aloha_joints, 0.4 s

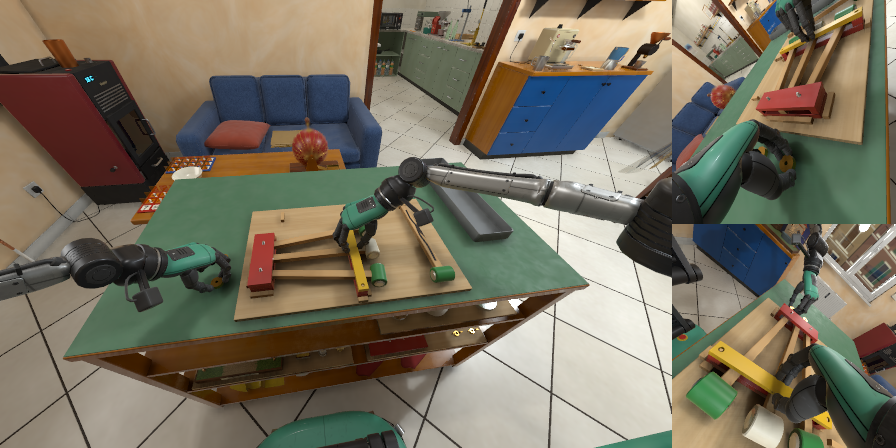R joints 91 51 -98 94 121 -53 -63, 491 -113 55, 0 6 -100, -1 100 6, 18, tips 15 31 124, 24 63 126, 7 64 125, -10 43 56, -22 42 51. L joints 107 74 -125 117 80 -26 -1, 455 217 16, 3 -4 -100, -71 70 -4, 19, tips 16 -31 123, 24 -64 125, 6 -65 125, -10 -40 62, -21 -39 56. Torso joints 231. Base. Head -8 37. Camera 146 -12 484, 70 -11 -71, -14 -99 2
[1.864, 1.295, -2.178, 2.047, 1.402, -0.455, -0.013, 0.20, 0.016, -0.031, 0.123, 0.024, -0.064, 0.125, 0.006, -0.065, 0.125, -0.010, -0.040, 0.062, -0.021, -0.039, 0.056, 1.591, 0.884, -1.707, 1.633, 2.108, -0.924, -1.093, 0.18, 0.015, 0.031, 0.124, 0.024, 0.063, 0.126, 0.007, 0.064, 0.125, -0.010, 0.043, 0.056, -0.022, 0.042, 0.051, 0.231, 0.000, 0.000, 0.000, -0.142, 0.645]

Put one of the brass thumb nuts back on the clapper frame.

[1.896, 1.323, -2.150, 2.076, 1.435, -0.511, -0.027, 0.05, 0.016, -0.036, 0.122, 0.023, -0.063, 0.125, 0.006, -0.061, 0.123, -0.010, -0.041, 0.058, -0.021, -0.040, 0.053, 1.589, 0.885, -1.707, 1.632, 2.108, -0.924, -1.096, 0.03, 0.016, 0.039, 0.121, 0.023, 0.058, 0.124, 0.006, 0.059, 0.123, -0.010, 0.044, 0.056, -0.021, 0.041, 0.051, 0.231, 0.000, 0.000, 0.000, -0.143, 0.646]
